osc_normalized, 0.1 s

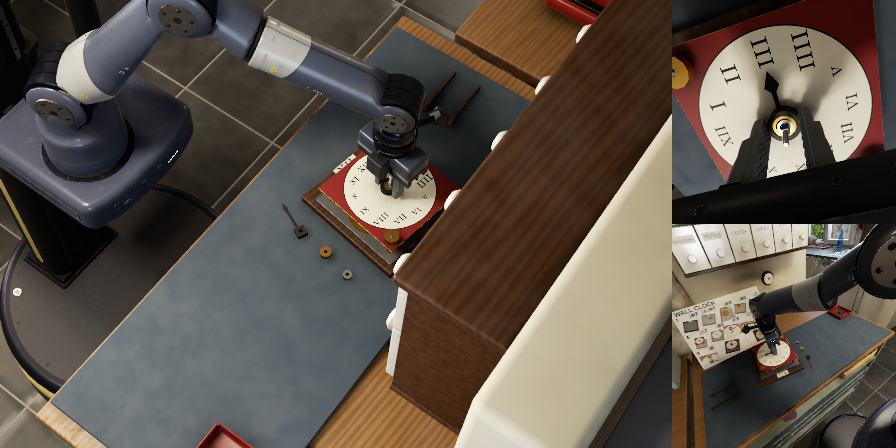R 562 211 83, 0 1 -100, 99 -16 0, 29. Base. Camera 991 -561 1478, -28 41 -87, 81 59 1

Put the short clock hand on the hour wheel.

[-0.003, 0.003, 0.000, 0.000, 0.000, 0.000, 0.21, 0.000, 0.000, 0.000]
